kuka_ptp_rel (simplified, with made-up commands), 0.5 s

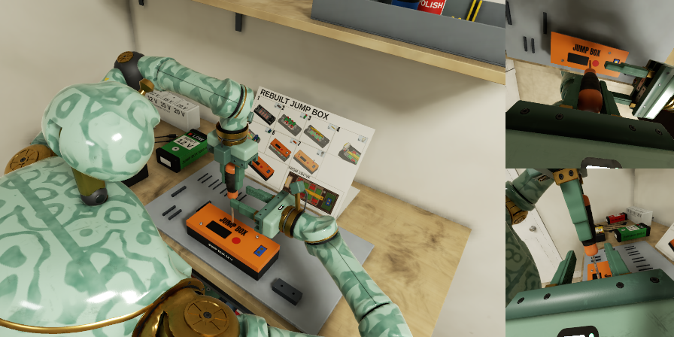R joints 77 48 -80 114 -32 38 -95, 416 1 216, -13 99 -6, 99 13 -1, 50. L joints 122 20 -91 105 148 -110 -52, 412 35 249, 1 -2 -100, 12 -99 2, 29. Torso joints 285. Base. Camera -56 -440 804, 59 52 -61, 69 -72 5

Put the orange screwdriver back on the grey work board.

R: PTP_REL {A1 0.72, A2 -3.81, A3 -1.34, A4 -0.01, A5 -0.72, A6 -4.45, A7 2.93}
L: PTP_REL {A1 0.03, A2 0.27, A3 0.18, A4 0.60, A5 -0.41, A6 0.32, A7 0.24}
L: GRIP(0.0)
